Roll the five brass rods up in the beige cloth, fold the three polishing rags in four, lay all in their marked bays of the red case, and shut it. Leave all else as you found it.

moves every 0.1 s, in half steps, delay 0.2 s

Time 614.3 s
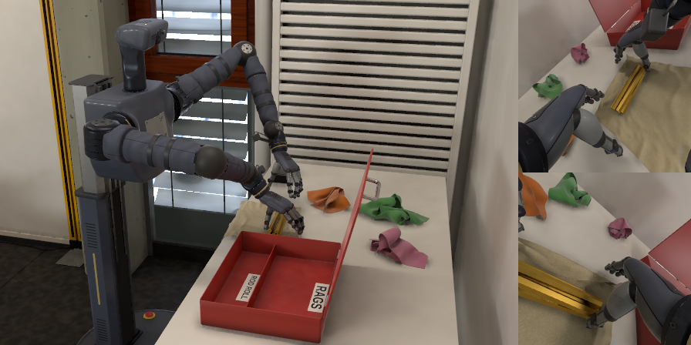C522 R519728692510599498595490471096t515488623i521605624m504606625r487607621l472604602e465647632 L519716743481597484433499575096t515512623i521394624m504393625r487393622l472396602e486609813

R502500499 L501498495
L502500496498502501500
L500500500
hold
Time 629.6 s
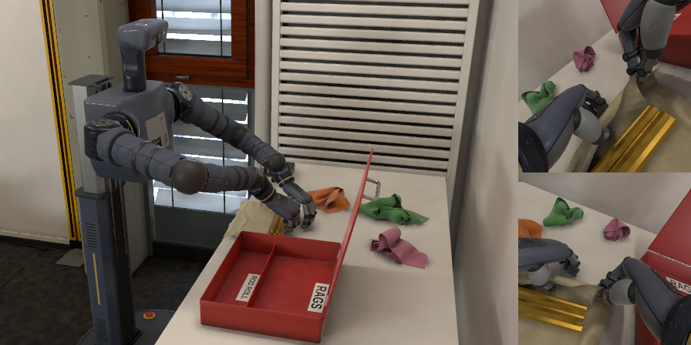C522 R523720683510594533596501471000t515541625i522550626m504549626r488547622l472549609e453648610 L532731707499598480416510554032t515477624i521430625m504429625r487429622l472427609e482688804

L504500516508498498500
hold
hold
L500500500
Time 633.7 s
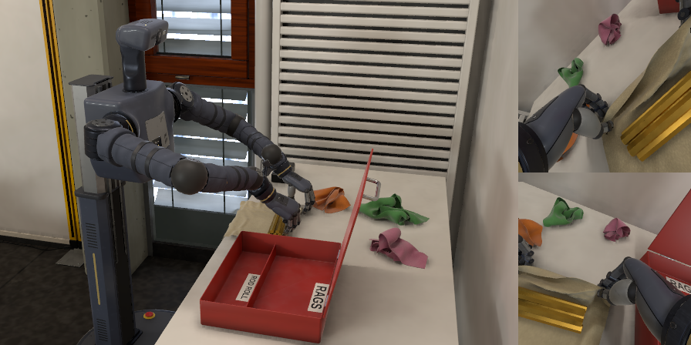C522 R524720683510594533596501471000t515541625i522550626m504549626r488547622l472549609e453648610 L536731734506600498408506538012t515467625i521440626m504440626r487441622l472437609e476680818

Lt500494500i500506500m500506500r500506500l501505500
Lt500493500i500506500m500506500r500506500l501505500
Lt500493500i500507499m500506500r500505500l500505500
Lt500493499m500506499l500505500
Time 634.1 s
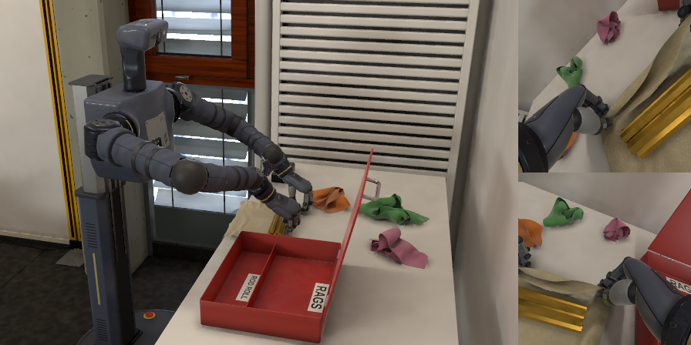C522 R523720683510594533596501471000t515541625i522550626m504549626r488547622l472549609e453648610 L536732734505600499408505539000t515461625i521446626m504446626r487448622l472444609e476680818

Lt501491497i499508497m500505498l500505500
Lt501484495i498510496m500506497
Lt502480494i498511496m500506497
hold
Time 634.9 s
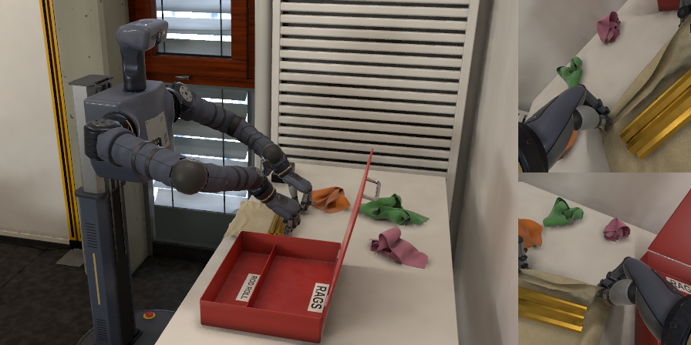C522 R523720683510594533596501471000t515541625i522550626m504549626r488547622l472549609e453648610 L536731734505600498408505539000t514460626i521448626m503451626r487453622l472452609e476680818

R498498501492500502500 L503484501496502505500
R497498502490500503500 L503480501494502506500
R497498502489500504500 L501478502495502507500
R497500502488500502500 L499478503497502506500
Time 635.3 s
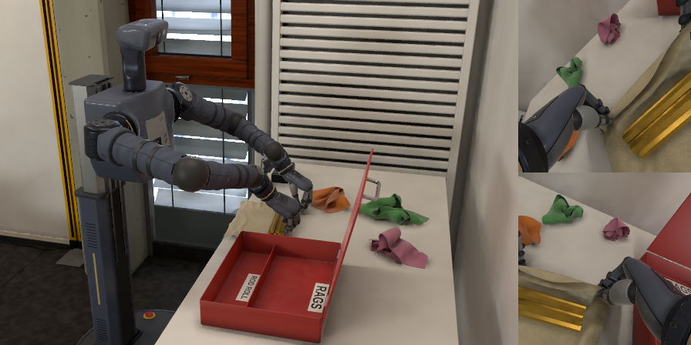C522 R523719683508595529596501471000t515541625i522550626m504549626r488547622l472549609e454647611 L536729734502600496408504539000t514460626i521448626m503451626r487453622l472452609e476679818

R497498502489498501500 L498480504496502505500
R495498503490498503500 L493482504495502503500
R495498503490498503500 L490482506495502503500
R495498503490498503500 L487482505496502505500
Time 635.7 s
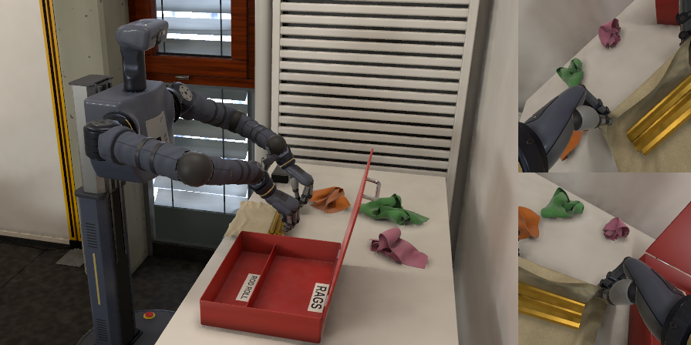C522 R522719683506598521596500472000t515541625i522550626m504549626r488547622l472549609e457645614 L535725734498600493409501541000t514460626i521448626m503451626r487453622l472452609e477676820

R495498503492500502500 L490486503496502505500
R497500502494500501500 L493490504
L497496502498500501500
hold
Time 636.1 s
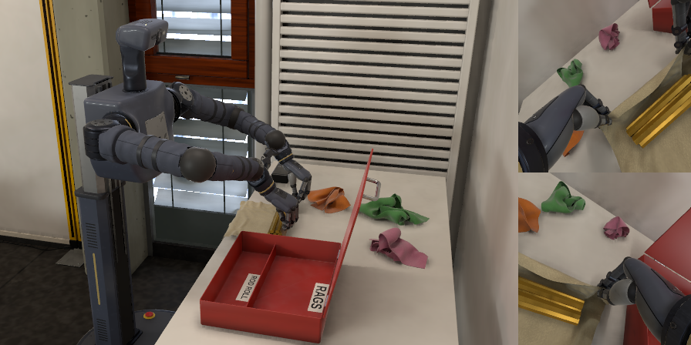C522 R521719684504599515596500472000t515541625i522550626m504549626r488547622l472549609e458643617 L533721735495599489409500542000t514460626i521448626m503451626r487453622l472452609e476674822

L500500500
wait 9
R494496501 L495496503
R489494501499500498500 L490494503502500503500
R485490502500500496500e500486496 L485494506501500506500
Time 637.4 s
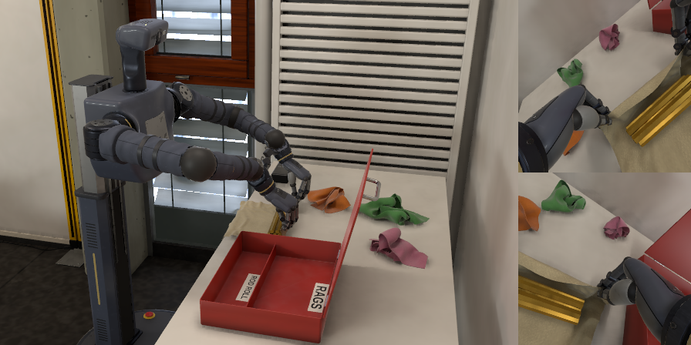C522 R521719684504599514596500473000t515541625i522550626m504549626r488547622l472549609e459643617 L533721735495599489409500542000t514460626i521448626m503451626r487453622l472452609e475673823

R480490502499500494500e497490495 L482494508501498506500
R479492503499500494500 L483496510502498508500
R479496503499502494500 L483498507500500509500
R479500500498502492500 L483500507502500508500
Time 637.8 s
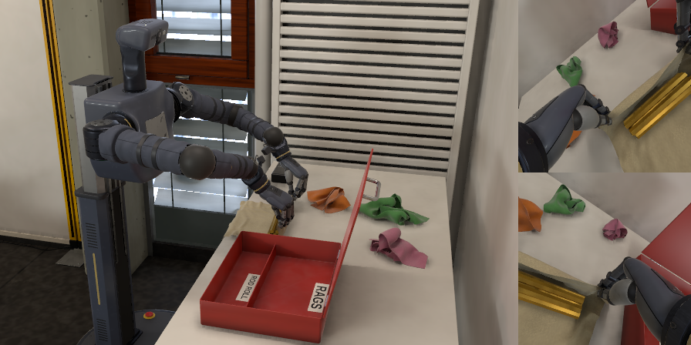C522 R518717685507599513596497472000t515541625i522550626m504549626r488547622l472549609e458641616 L529720737491599490409496541000t514460626i521448626m503451626r487453622l472452609e475671824

R478504501497502490500 L483502507504500507500
R477506504496502489500 L485506506503498505500
R477508504496502489500 L485508506501498506500
R480508502498502492500 L489508504501500506500
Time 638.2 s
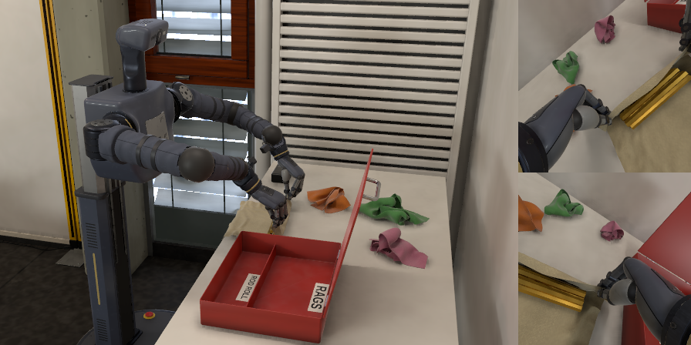C522 R513717685514598511595490471000t515541625i522550626m504549626r488547622l472549609e458642616 L525720739485599492409490541000t514460626i521448626m503451626r487453622l472452609e474670825

R488506502499500494500 L492506502502500503500
R494504501 L497504502
hold
R499500498
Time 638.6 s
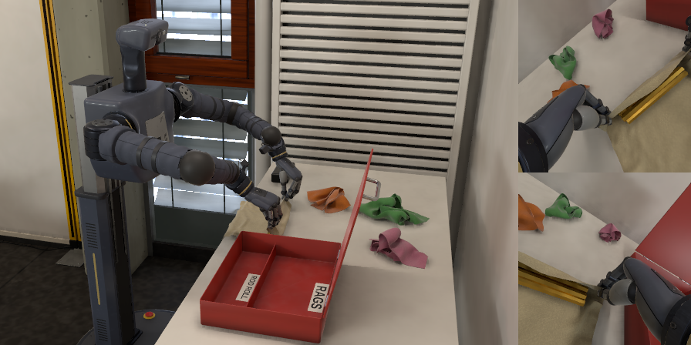C522 R510719686520598510594483471000t515541625i522550626m504549626r488547622l472549609e458645616 L523722739482598493409486540000t514460626i521448626m503451626r487453622l472452609e474670826

hold
R499500498
R495502499499500498500 L497500502
R491504500498502497500 L492500502
R487506501497502495500 L489502504t502481494
R485508502498500492500 L487504505e496488509
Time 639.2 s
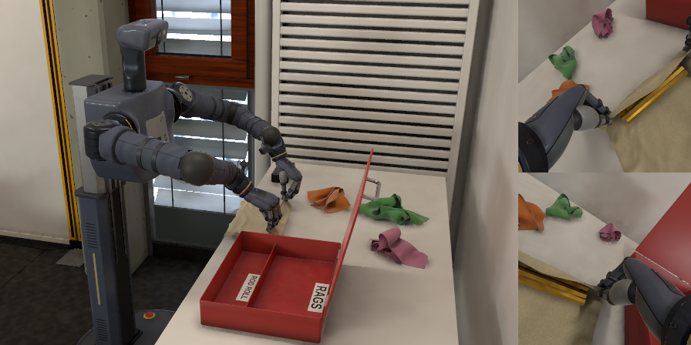C522 R509719686521597509594483471000t515541625i522550626m504549626r488547622l472549609e458645616 L523722740482598493409486540000t514460626i521448626m503451626r487453622l472452609e474670826

R485508502497500490500 L487504505
R485510502497502490500 L490504506
R485512502497502490500m500495498e505514513 L490508506499500498500
R485514502497502490500e508504514 L490510506498500497500
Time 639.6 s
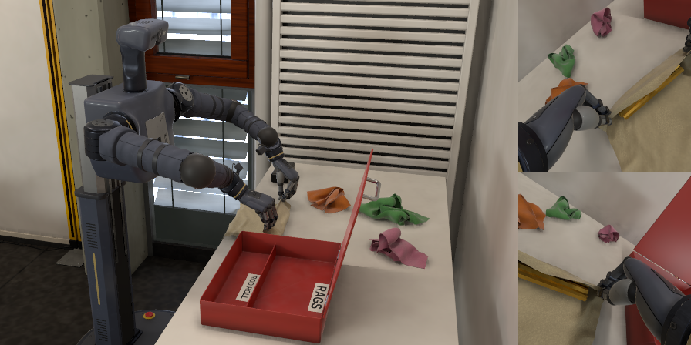C522 R507721686526596507593477471000t515541625i522550626m504549626r488547622l472549609e458648617 L520722740482598493409486540000t514460626i521448626m503451626r487453622l472452609e473668827

R486516503498502492500e518480527 L490512506499500494500
R489516501498500492500e526458545 L491512505499500494500
R495516499498502492500e523464544 L494512506499498494500
R498516497496502493500e517480538 L498512504499498494500
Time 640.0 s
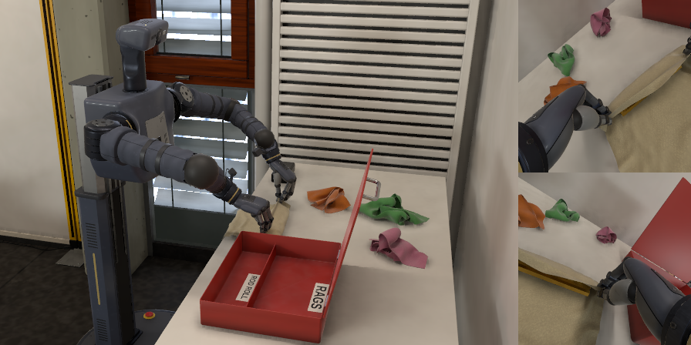C522 R504724687533594505591470470000t515540625i522550626m504549626r488547622l472549609e461648622 L518725741485598492409489540000t514460626i521448626m503451626r487453622l472452609e471668829

R498516497495502496500e511494528 L498514501499498494500
R499516498496504498500i498492497e509500525 L501512502499500494500
R499514498e506504519 L501510502500500496500
R499512498497502499500e504504511 L502508503501498497500
